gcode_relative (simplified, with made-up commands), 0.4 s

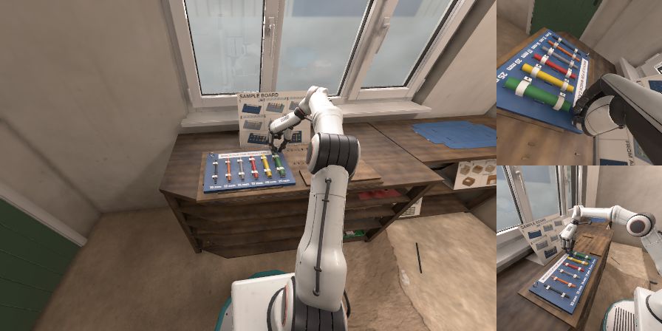R 700 -95 61, -1 -1 -100, 19 98 -1, 5, tips 20 56 177, 30 84 178, 6 81 177, -14 57 94, -30 56 85. Base. Head -7 42. Camera 25 145 578, 74 -9 -67, -12 -99 0

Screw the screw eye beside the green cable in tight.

G91 G1 X0.0 Y0.0 Z0.0 A0.0 B0.0 C0.0 S0.0
M100 (thumb) 1.4 5.6 -2.4
M100 (middle) -0.6 -3.5 -2.6
